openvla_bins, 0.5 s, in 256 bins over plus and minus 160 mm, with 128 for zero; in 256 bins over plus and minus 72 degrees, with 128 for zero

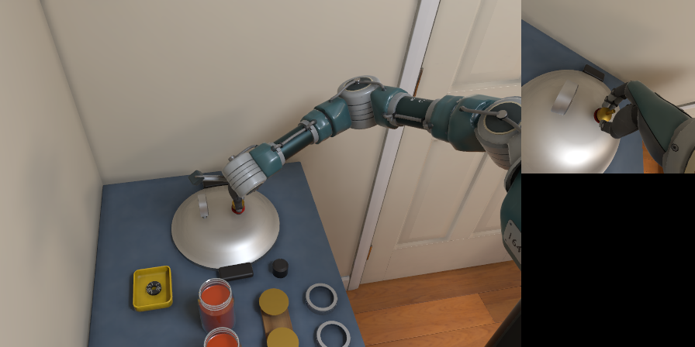R -56 70 1151, -2 72 70, -3 -70 72, 21, tips 13 26 124, 23 63 125, 6 63 124, -10 43 56, -22 42 51. Base. Camera 944, 0 -71 -70

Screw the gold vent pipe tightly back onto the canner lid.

129 128 127 128 151 149 18 129 128 128 128 128 128 128 128 128 128 128 128 128 128 128 128 128 128
